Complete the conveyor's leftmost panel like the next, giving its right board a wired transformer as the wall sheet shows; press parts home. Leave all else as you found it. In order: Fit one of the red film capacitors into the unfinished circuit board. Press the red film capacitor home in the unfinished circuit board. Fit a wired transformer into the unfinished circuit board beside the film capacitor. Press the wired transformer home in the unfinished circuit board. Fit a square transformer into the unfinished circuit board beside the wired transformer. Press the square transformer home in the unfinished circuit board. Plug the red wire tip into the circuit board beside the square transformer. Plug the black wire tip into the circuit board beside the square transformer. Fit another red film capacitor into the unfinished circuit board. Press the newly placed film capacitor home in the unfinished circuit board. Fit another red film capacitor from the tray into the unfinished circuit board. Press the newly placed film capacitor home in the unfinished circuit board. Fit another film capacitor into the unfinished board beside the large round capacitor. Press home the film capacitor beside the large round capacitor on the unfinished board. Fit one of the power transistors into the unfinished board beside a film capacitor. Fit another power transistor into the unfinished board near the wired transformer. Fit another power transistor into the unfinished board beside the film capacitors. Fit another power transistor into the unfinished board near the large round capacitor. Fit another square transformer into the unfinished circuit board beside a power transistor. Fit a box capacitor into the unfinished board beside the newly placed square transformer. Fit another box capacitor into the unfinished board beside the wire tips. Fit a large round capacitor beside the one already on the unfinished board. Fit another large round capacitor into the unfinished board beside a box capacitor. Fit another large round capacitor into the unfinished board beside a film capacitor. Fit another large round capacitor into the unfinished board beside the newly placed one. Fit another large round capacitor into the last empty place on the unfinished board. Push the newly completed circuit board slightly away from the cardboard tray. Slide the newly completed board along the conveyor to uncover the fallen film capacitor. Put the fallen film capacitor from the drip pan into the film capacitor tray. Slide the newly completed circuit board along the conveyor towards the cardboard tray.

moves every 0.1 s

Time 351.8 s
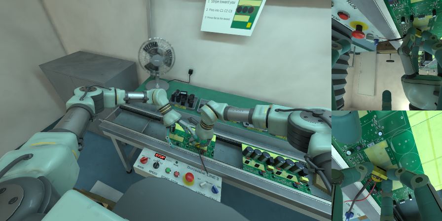C543 R551648343500600500597500524016t500469646i507504646m493505646e600559290 L527628337557563447533542585122t500569647i560466647m440465647e441571333 E522542

R502491498 L483486514499499501500t500495500i491505500m510505500
R502488497500501500500 L486487511499497502500t500495500i491505500m510505500
R503484497500502500500 L491491506497493504500t500494500i490506500m511506500
R503482497500505500500 L496495502495490506500t500493500i491505500m510506500
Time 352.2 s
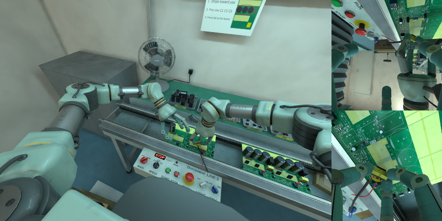C543 R551642342499600500597501522016t500469646i507504646m493505646e601556290 L521623343558563448527545585098t500561647i548473647m453472647e437568333 E522542

R505486495500512499500 L499499498493488507500t500492500i491505500m510506500
R506494492499520499500 L501500496492487507500t500492500i490506500m510506500
R507500491499526500500 L502500496492487506500t500492500i490506500m510506500
R507501492500528500500i488492492m512491491 L502500496493487506500t500492500i489506500m510506500
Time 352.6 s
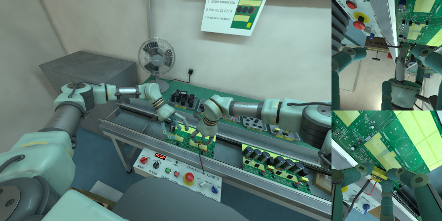C543 R553639340500600499600500496016t500469646i507504646m493505646e603553289 L521622342562562452509555583074t500552647i537479647m464479647e434567332 E522542

R507502491500528500500 L502500496493487506500t500492500i489506500m510506500
R506502491500527500500 L502500495493487506500t500489500i489506500m510506500
R507502491500527500500 L502500495492487506500t500488500i490506500m509505500
R507501491500527500500 L502500495492487506500t500488500i495503500m505503500e478500491
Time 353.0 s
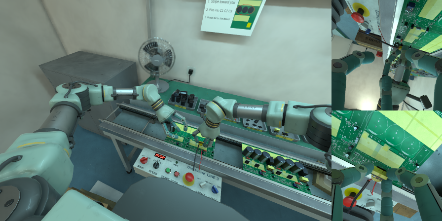C543 R554640338500600500593500462016t500468646i507504646m493504646e606554287 L521622342565562457491563577048t500539647i525486647m475485647e431566331 E522542

R507501491500528500500 L502500496492487505500t500488500i496502500m504502500e480501492
R507501491500528500500 L502500496492487505500t500496499i497502499e480500492
R507502491500528500500 L502500496491487505500t500497499i493504498m507504498
R507501491500527500500 L502500496491487505500t500496500i499500500m500501500
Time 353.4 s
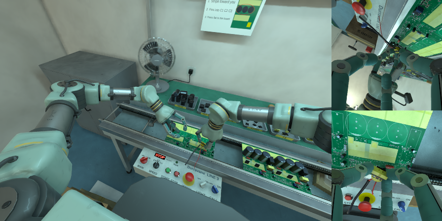C543 R556639335499600500573500432016t500468646i507504646m493504646e610554285 L521621341568562461475570567036t500532646i520488646m479488646e428564330 E522542

R506501491500527500500 L502500495491487505500i501499500
R507501492500527500500 L502500495492487504500
R507502492500527500500 L503500495491487504500t500499499i499501499m502501499
R507502491500528500500 L503500496491487504500t500498500i501500500m500499500
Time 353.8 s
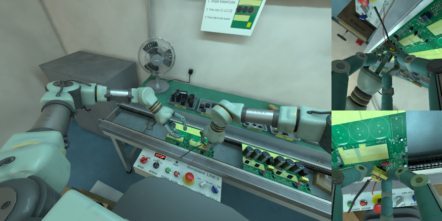C543 R558639333499600500545500411016t500468646i507504646m493504646e613556283 L522620340572561466462575553035t500527646i521488646m479488646e426563329 E522542

R507501491500528500500 L503500496491487504500
R507501491500528500500 L502500496491487504500
R506501492500527500500 L502500495491487504500
R506502492500527500500 L503500495490487504500
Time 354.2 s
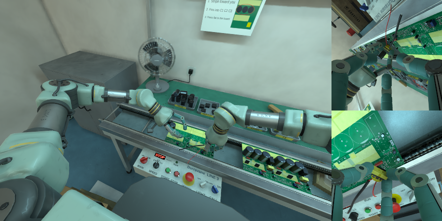C543 R560639330499600500511500401016t500468646i507504646m493504646e616557281 L522620340574560471451579536035t500526647i522487646m478487646e423562329 E522542

R507501492500527500500 L503500495490487503500
R507501491500527500500 L503500495490488503500
R507502492500528500500 L503500495490488503500
R506504492500526500500 L504500495490488503500
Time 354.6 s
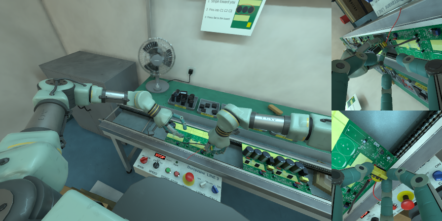C543 R562639327500600500476500403016t500468646i507504646m493504646e619559279 L522619339577559475444581517035t500526647i522487646m478487646e422561328 E522542

R505508494500519500500 L506504494491488503500
R503512496 L509506493492489502500
R502516498500503500500 L512510492495493502500
R502516499 L514512492497497501500
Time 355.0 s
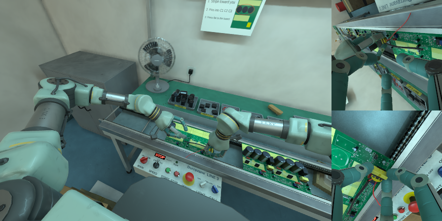C543 R563644326500600500464500407016t500468646i507504646m493504646e620562278 L525621338579558479441581504035t500526647i522487646m478487646e422560328 E522542

R502511499 L515514492
L515515492
L515514491
L515514491
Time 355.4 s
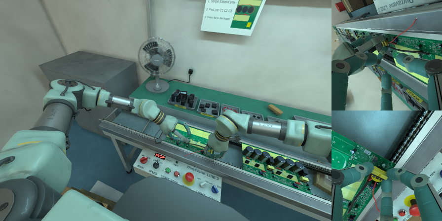C543 R563645326500600500464500407016t500468646i507504646m493504646e619564278 L529626336579558478442581503035t500526647i522487646m478487646e427563330 E522542

R501501499 L515513491
Ri489492493m512492493 L515514491
L515514491
L515514491
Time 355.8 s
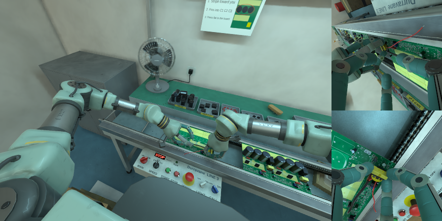C543 R562645326500600500464500407016t500469646i508504646m493504646e619564278 L534631334579558478441581503035t500526647i522487646m478487646e432565332 E522542

L514511492
L511508493
L507505494
hold
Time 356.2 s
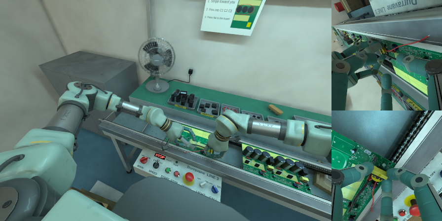C543 R562645326500600500464500407016t500469646i508504646m493504646e619564278 L536634333579558478441581503035t500526647i522487646m478487646e435567333 E522542

hold
hold
hold
hold
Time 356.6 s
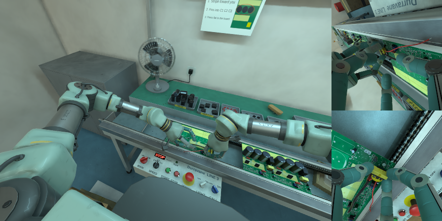C543 R562645326500600500464500407016t500469646i508504646m493504646e619564278 L536634333579558478441581503035t500526647i522487646m478487646e435567333 E522542

hold
L503499497
hold
hold
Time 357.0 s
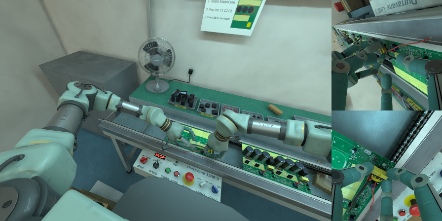C543 R562645326500600500464500407016t500469646i508504646m493504646e619564278 L536634333579558478441581503035t500526647i522487646m478487646e435567333 E522542

hold
hold
hold
hold
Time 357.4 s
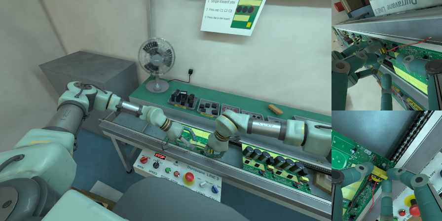C543 R562645326500600500464500407016t500469646i508504646m493504646e619564278 L536634333579558478441581503035t500526647i522487646m478487646e435567333 E522542

hold
hold
Rm512491492
hold
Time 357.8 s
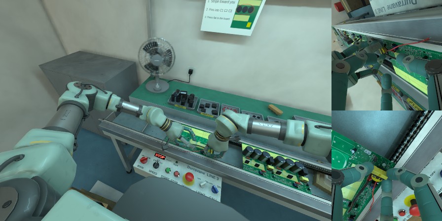C543 R562645326500600500464500407016t500468646i508504646m493504646e619564278 L536634333579558478441581503035t500526647i522487646m478487646e435567333 E522542

hold
hold
hold
hold
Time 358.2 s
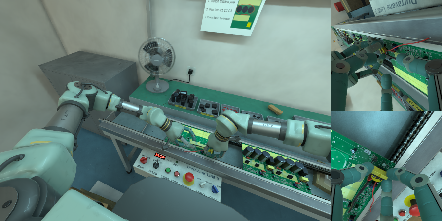C543 R562645326500600500464500407016t500468646i508504646m493504646e619564278 L536634333579558478441581503035t500526647i522487646m478487646e435567333 E522542

hold
hold
hold
hold
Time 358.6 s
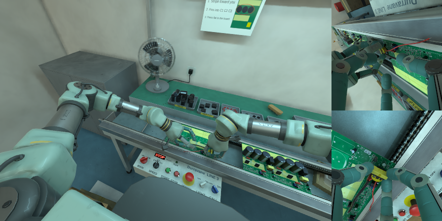C543 R562645326500600500464500407016t500468646i508504646m493504646e619564278 L536634333579558478441581503035t500526647i522487646m478487646e435567333 E522542

hold
hold
hold
hold
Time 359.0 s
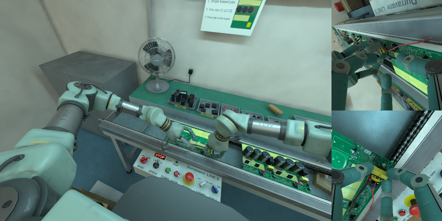C543 R562645326500600500464500407016t500468646i508504646m493504646e619564278 L536634333579558478441581503035t500526647i522487646m478487646e435567333 E522542

hold
hold
hold
hold
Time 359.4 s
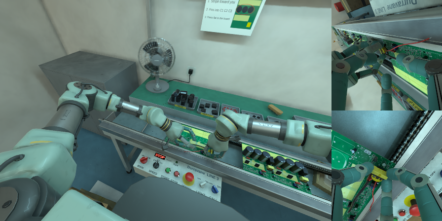C543 R562645326500600500464500407016t500468646i508504646m493504646e619564278 L536634333579558478441581503035t500526647i522487646m478487646e435567333 E522542

hold
hold
hold
hold
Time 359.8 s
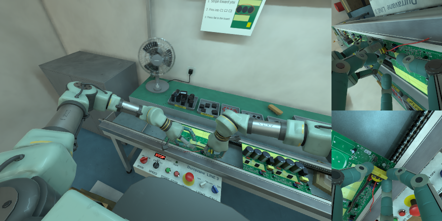C543 R562645326500600500464500407016t500468646i508504646m493504646e619564278 L536634333579558478441581503035t500526647i522487646m478487646e435567333 E522542

hold
hold
hold
hold
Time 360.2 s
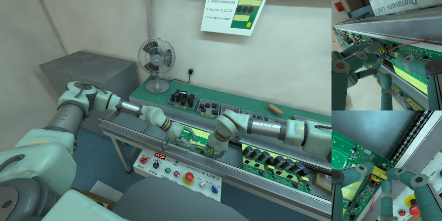C543 R562645326500600500464500407016t500468646i508504646m493504646e619564278 L536634333579558478441581503035t500526647i522487646m478487646e435567333 E522542

hold
hold
hold
hold
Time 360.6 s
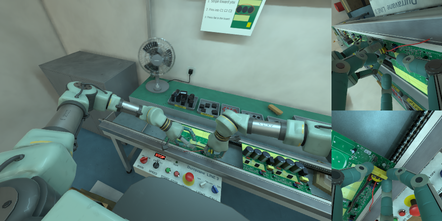C543 R562645326500600500464500407016t500468646i508504646m493504646e619564278 L536634333579558478441581503035t500526647i522487646m478487646e435567333 E522542

hold
hold
hold
hold
